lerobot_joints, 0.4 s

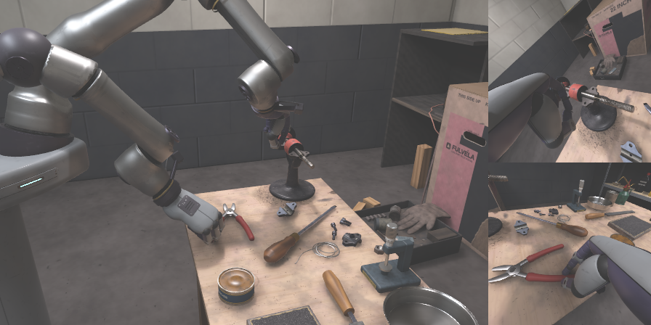R joints -52 90 67 82 -17 -38, 394 351 16, -14 43 -89, 99 14 -8, 0, tips 16 38 136, 23 57 138, 6 32 79, -11 28 71. L joints 32 41 85 104 -63 -53, 396 607 159, -6 12 -99, 36 -92 -13, 0, tips 17 -43 112, 23 -54 114, 5 -32 82, -11 -29 72. Camera 970 -212 558, -59 70 -41, 76 64 -1
{"right_j1.pos": -51.9, "right_j2.pos": 90.3, "right_j3.pos": 66.9, "right_j4.pos": 82.5, "right_j5.pos": -17.5, "right_j6.pos": -37.5, "right_grip.pos": 0, "right_thumb_x.pos": 16.3, "right_thumb_y.pos": 37.6, "right_thumb_z.pos": 136.1, "right_index_x.pos": 22.9, "right_index_y.pos": 57.4, "right_index_z.pos": 137.6, "right_middle_x.pos": 5.5, "right_middle_y.pos": 32.1, "right_middle_z.pos": 78.8, "right_ring_x.pos": -11.0, "right_ring_y.pos": 28.0, "right_ring_z.pos": 70.6, "left_j1.pos": 32.4, "left_j2.pos": 41.3, "left_j3.pos": 85.5, "left_j4.pos": 104.1, "left_j5.pos": -62.9, "left_j6.pos": -52.7, "left_grip.pos": 0, "left_thumb_x.pos": 17.2, "left_thumb_y.pos": -43.1, "left_thumb_z.pos": 112.5, "left_index_x.pos": 23.3, "left_index_y.pos": -54.1, "left_index_z.pos": 113.8, "left_middle_x.pos": 5.5, "left_middle_y.pos": -32.4, "left_middle_z.pos": 81.6, "left_ring_x.pos": -11.1, "left_ring_y.pos": -28.8, "left_ring_z.pos": 72.4}

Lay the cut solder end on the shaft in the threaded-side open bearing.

{"right_j1.pos": -52.0, "right_j2.pos": 90.5, "right_j3.pos": 66.7, "right_j4.pos": 82.7, "right_j5.pos": -17.6, "right_j6.pos": -37.6, "right_grip.pos": 0, "right_thumb_x.pos": 30.9, "right_thumb_y.pos": 68.7, "right_thumb_z.pos": 122.0, "right_index_x.pos": 21.0, "right_index_y.pos": 23.4, "right_index_z.pos": 116.6, "right_middle_x.pos": 5.5, "right_middle_y.pos": 32.0, "right_middle_z.pos": 78.6, "right_ring_x.pos": -10.9, "right_ring_y.pos": 28.0, "right_ring_z.pos": 70.5, "left_j1.pos": 32.7, "left_j2.pos": 46.6, "left_j3.pos": 69.1, "left_j4.pos": 114.3, "left_j5.pos": -75.8, "left_j6.pos": -53.2, "left_grip.pos": 0, "left_thumb_x.pos": 17.7, "left_thumb_y.pos": -45.4, "left_thumb_z.pos": 111.3, "left_index_x.pos": 23.4, "left_index_y.pos": -51.5, "left_index_z.pos": 112.3, "left_middle_x.pos": 5.5, "left_middle_y.pos": -32.2, "left_middle_z.pos": 82.2, "left_ring_x.pos": -10.9, "left_ring_y.pos": -28.4, "left_ring_z.pos": 72.6}
